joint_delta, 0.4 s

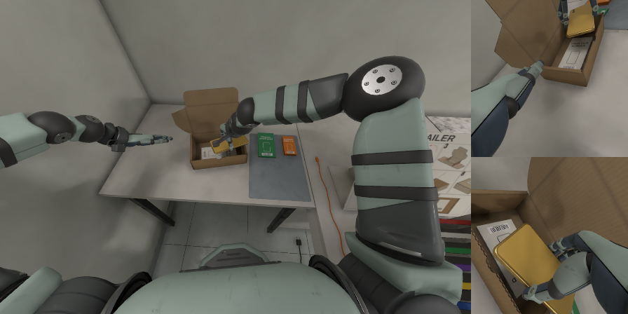R joints 126 8 50 99 38 5 -19, 545 -5 859, 0 0 -100, 94 34 -1, 67, tips 13 0 105, 17 80 107, 3 78 105, -11 79 102. L joints 144 53 24 105 25 -29 -58, 481 254 878, -25 -21 -94, -84 53 11, 24, tips 47 -87 62, 22 -120 81, 3 -128 86, -15 -121 82. Torso joints 615. Base. Head -5 54. Camera 127 -4 1338, 58 -5 -81, -8 -100 0

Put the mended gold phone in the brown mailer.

R425347507353599508678485t499521499i500496501m500491499r500497500 L499499501500500501501499t500500500i500499500m500500500r500500500 B500500500
